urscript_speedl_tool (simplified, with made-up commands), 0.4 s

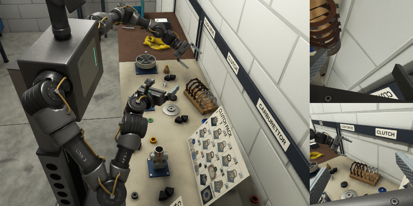R 57 667 889, 55 7 83, 83 -15 -54, 110. L 264 861 1417, 76 50 -41, 63 -73 26, 110. Base. Camera 1105, 2 65 76, 100 -3 0

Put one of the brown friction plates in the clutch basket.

right: speedl(in_tool([0.000, 0.000, 0.000, 0.00, 0.00, 0.00]), a=5)
right: rq_move(0)
left: speedl(in_tool([0.031, -0.013, -0.009, 0.01, 0.06, -0.08]), a=5)
left: rq_move(0)
set_base([0.000, 0.000, 0.000])
